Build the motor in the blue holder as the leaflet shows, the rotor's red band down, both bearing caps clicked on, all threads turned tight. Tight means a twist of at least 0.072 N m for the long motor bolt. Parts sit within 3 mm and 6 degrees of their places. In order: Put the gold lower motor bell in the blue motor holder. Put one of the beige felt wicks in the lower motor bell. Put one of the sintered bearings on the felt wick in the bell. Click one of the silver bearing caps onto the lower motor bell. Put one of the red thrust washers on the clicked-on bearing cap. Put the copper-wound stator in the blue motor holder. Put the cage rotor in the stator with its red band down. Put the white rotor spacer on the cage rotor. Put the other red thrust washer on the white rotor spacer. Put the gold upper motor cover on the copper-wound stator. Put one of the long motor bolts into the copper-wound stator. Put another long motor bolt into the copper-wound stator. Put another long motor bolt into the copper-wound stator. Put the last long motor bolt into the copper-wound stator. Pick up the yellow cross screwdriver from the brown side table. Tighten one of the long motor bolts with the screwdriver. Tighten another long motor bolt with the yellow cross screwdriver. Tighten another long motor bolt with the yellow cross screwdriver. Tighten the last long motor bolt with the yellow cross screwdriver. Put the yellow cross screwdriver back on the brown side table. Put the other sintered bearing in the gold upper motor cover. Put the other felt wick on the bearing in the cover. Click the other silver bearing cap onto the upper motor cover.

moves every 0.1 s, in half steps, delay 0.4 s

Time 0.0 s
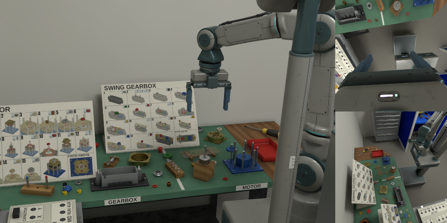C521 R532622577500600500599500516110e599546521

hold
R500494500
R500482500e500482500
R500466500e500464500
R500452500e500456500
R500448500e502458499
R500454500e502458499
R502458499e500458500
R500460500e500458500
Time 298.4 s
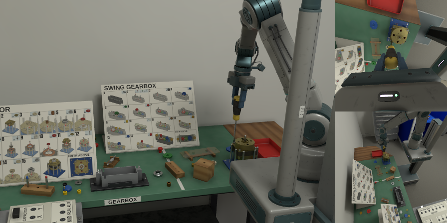C521 R570645651494600498546501411031e568541578

hold
hold
hold
R500484500
R500470500500496500500
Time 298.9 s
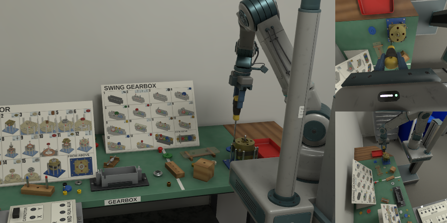C521 R570645651494600499526501404031e566542576

R502462499500476500500
R503460498500450500500
R507462496500426500500
R509466495500410500500
R513472490500400500500
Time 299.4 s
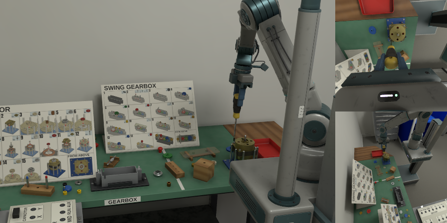C521 R570642651494600499527501404031e567541575

R516476488499398503500
R519480486499398503500e539484495
R521486485500396500500
R519492486500396500500
R521494485500398500500
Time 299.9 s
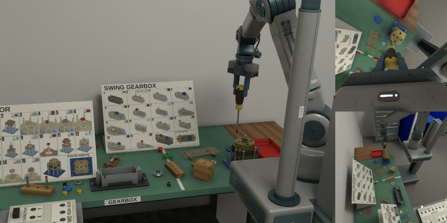C521 R572632650497600495588500452031e582534574

R523496484500398500500
R521498485500396500500
R522500486500396500500
R522502486499396503500
R521500485499396503500
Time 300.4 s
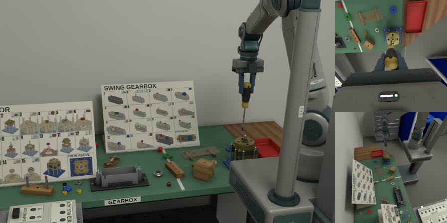C521 R578630646502600494590501544031e592531571

R521500485500398500500
R521506485500398500500
R521510485500396500500
R520518487498398501500
R516526488498404501500
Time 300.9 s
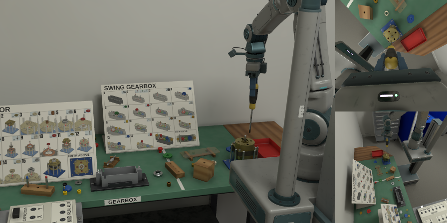C521 R583630642505600498524501597031e599529568

R507532493501420502500
R505536497501440502500
R502536499500468500500
R500532500e476504515
R500518500
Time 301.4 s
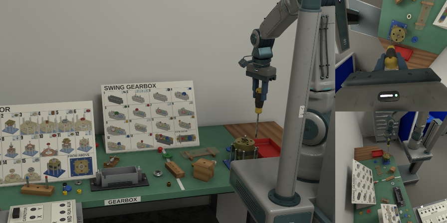C521 R589635638505600503431501572031e605528565

R500504500500500500500
hold
hold
hold
hold
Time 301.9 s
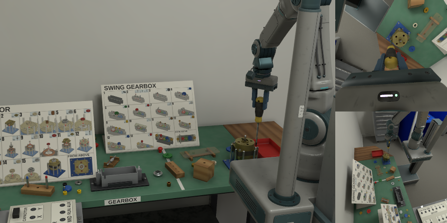C521 R589642638504600504418501557031e601529568

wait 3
R502504499503480501500
R502508499503464501500
R501510497502474499500
R499508498
R500508500
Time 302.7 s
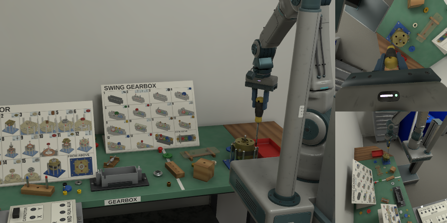C521 R589642638504600504417501555031e601529568

R502506499
R502504499
hold
hold
R500504500500548500500
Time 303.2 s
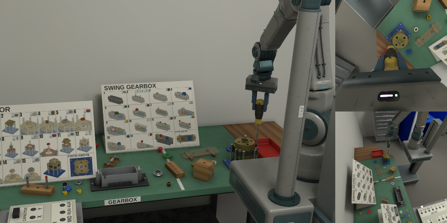C521 R589644638503600506409500542031e601529569

R500504500500596500500
R498504501500616500500
R499504503499620498500e467508511
R499504503499620498500
R500504500499620498500
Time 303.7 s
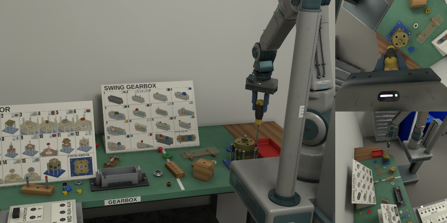C521 R589644638504600505428500570031e599529569

R502504499500620500500e468508508
R502504499499618498500
R500504500499618498500
R500504500499620498500
R502504499499620498500e462512507
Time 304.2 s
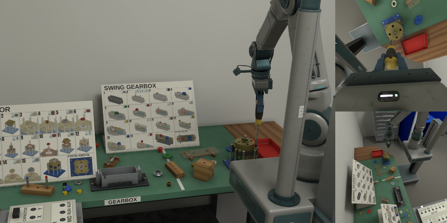C521 R589644639506600499518500598031e594530571

R502504499499620498500
R502504499499620498500
R502504499497620499500e458516500
R501504497497620499500
R498504497499618498500e447520495
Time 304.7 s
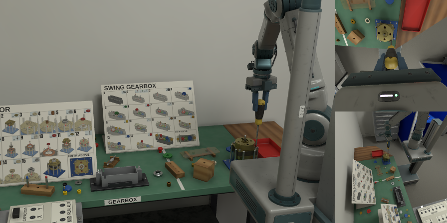C521 R590644639501600494596500529031e586532572

R500504496499618498500
R501504497497620499500
R501504497497620499500e432534493
R498504497499620498500
R498506497499620498500
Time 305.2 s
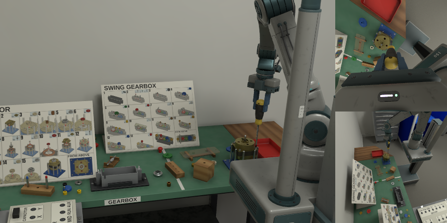C521 R590644639495600496570501429031e576536571

R499504498499610498500
R499498498497570499500
R499490498497520499500
R499490498498458501500
R503494501500410500500e557460505
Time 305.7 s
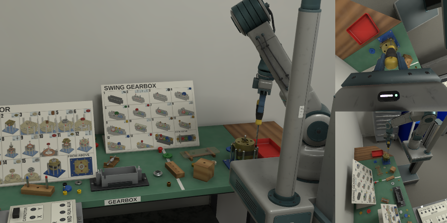C521 R590644638493600503469501405031e559544568

R502498503501388502500
R499498503501382502500
R500498500501382502500e566468511
R501498502500384500500
R498500501500384500500
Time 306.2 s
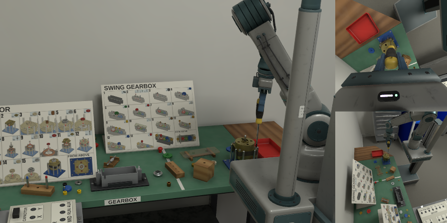C521 R590643638494600501493500400031e559544567

R498500501500384500500
R498498501499384503500
R498498501498384501500e534490505
R500500500500384500500
R499500498501384502500
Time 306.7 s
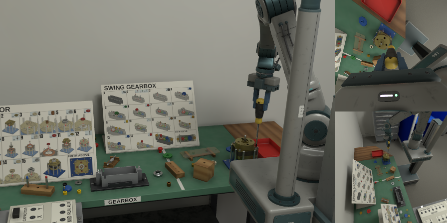C521 R590643639497600494590500457031e579534571

R499500498501384502500e527492498
R500500500500384500500
R496500498500382500500
R499498498500382500500
R502498499500384500500
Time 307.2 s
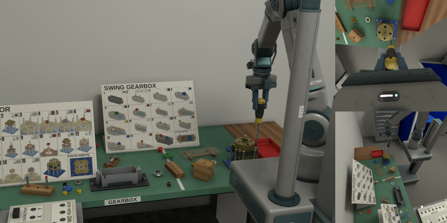C521 R590643639504600495581500559031e588532571

R500500500498384501500
R499500498498384501500
R501500497501384502500
R501498497501382502500
R502500499500390500500
